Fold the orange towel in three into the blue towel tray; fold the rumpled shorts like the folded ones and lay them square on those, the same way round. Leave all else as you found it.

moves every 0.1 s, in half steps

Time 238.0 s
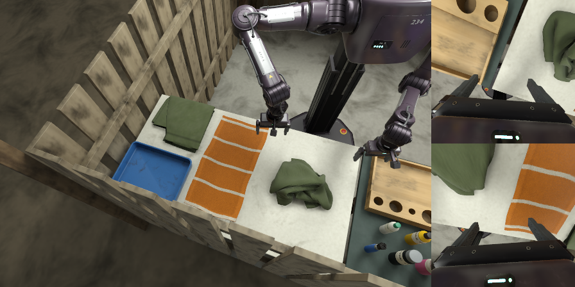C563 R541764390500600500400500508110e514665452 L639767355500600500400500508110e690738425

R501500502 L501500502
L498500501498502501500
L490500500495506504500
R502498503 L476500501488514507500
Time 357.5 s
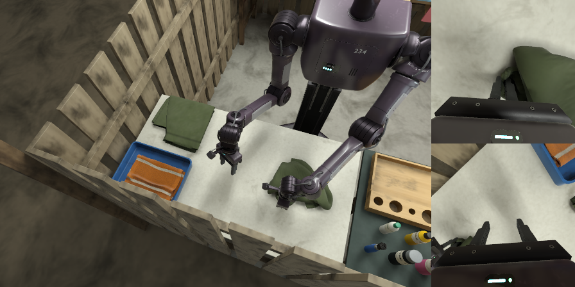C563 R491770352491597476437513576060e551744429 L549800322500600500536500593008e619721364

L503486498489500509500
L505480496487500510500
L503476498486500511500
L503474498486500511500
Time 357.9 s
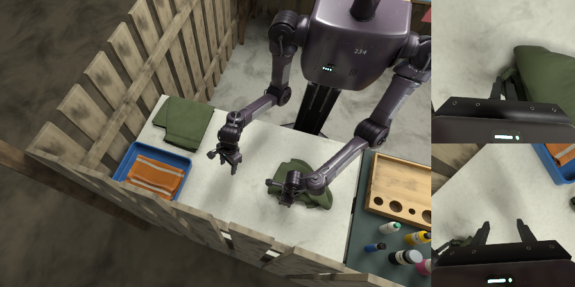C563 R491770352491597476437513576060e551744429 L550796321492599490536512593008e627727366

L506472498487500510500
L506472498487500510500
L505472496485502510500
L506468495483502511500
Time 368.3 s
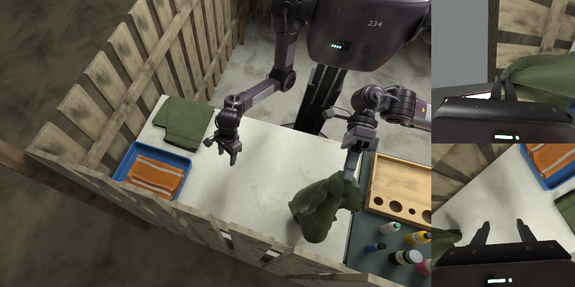C563 R491744352491597476437513576060e551717428 L570667301467534412512594532007e669686345

hold
hold
hold
hold
hold
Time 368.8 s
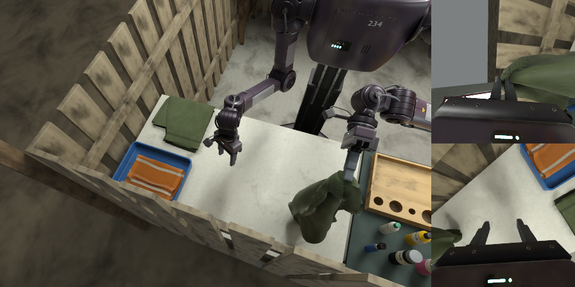C563 R491744352491597476437513576060e551717428 L570667301467534412512594532007e669686345

hold
hold
hold
hold
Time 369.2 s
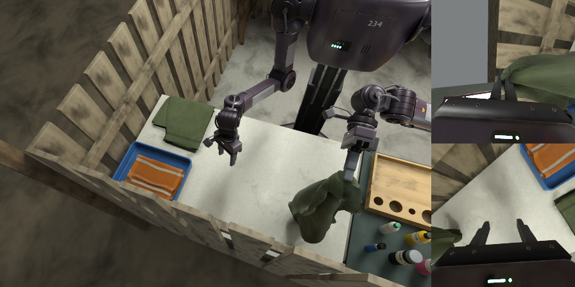C563 R491744352491597476437513576060e551717428 L570667301467534412512594532007e669686345

hold
hold
hold
hold
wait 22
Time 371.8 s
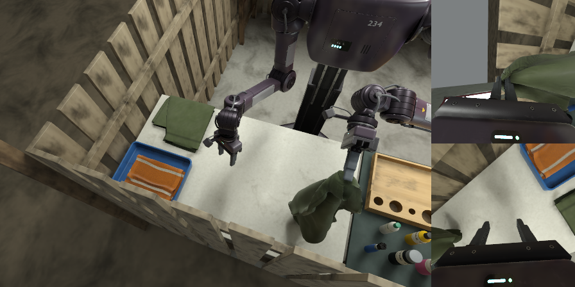C563 R491744352491597476437513576060e551717428 L570667301467534412512594532007e669686345

R502502506501496502500
R505506509502490503500
R510510515502484506500
R515514522503476508500e504504530
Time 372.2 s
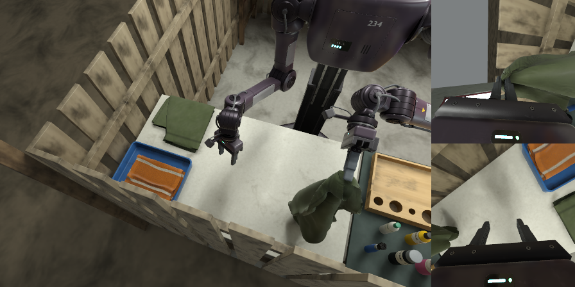C563 R492745353490597477431510572060e552717430 L570668300467534412512594532007e669686345

R518520526507468509500e504506540
R522524531510460510500e503506546
R528526536511454511500e507506551
R535528541513448513500e509504557
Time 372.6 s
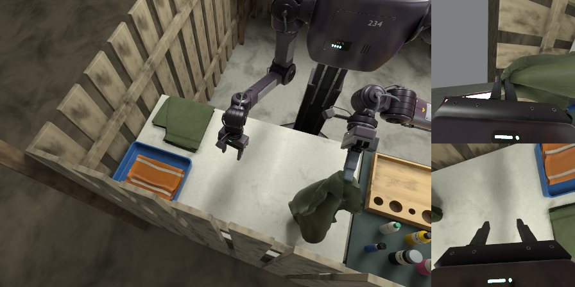C563 R496750360489597481413500549060e553719440 L570667301466534412512594532007e669686345

R539528546514442512500e510500561
R544526552516438510500e509496564
R550526554516434510500e509494567
R553524555516430508500e510492568
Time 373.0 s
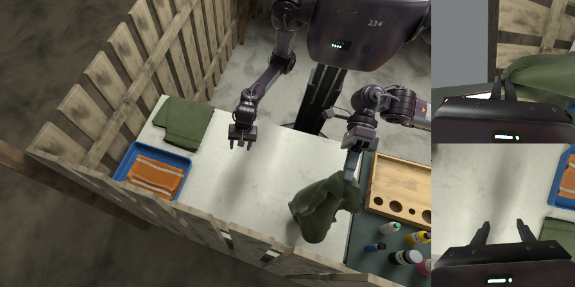C563 R506756370488598486401489503060e555718455 L570667301466534412512594532007e669686345

R557522557517430505500e509488567
R560520557515430503500e511484565
R560518557514432502500e509480564
R562516556513434500500e510478561
